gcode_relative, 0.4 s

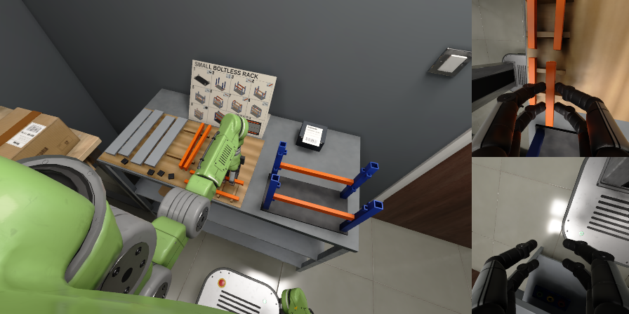R 158 -220 517, -1 -21 -98, -31 93 -19, 40, tips 18 -28 147, 18 28 147, -18 28 147, -18 -28 147. L 470 183 898, -21 -1 -98, 98 3 -21, 11, tips 18 13 147, 18 -14 146, -18 -14 146, -18 13 146. Base. Head 20 55. Camera 100 25 1624, 54 20 -82, 34 -94 0

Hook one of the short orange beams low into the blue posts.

T1 G91 G1 X0.0 Y0.0 Z0.0 A0.0 B0.0 C0.0 S39.8
T2 G91 G1 X7.6 Y-14.8 Z38.1 A0.7 B-2.4 C25.5 S0.0
T2 M100 (thumb) 0.0 -2.0 -1.0
T2 M100 (index) 0.0 2.5 -1.2
T2 M100 (middle) 0.0 1.4 -0.9
